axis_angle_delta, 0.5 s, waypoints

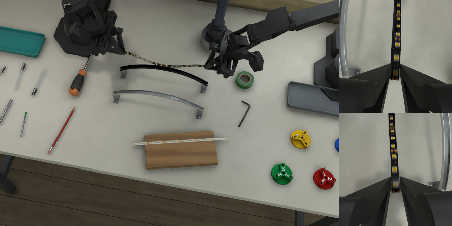R 207 -290 136, 0 48 -88, 100 1 0, 10. L 203 -11 136, -1 -47 -88, -100 0 1, 10. Camera 891 -57 1098, -46 -4 -89, -18 98 5

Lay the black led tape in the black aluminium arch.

right position: -0.1 -0.6 -3.7; rotation: 0.27 0.28 0.92 1.4; gripper: 0.9
left position: 0.3 0.4 -3.4; rotation: -0.72 -0.55 -0.43 1.1; gripper: 0.9
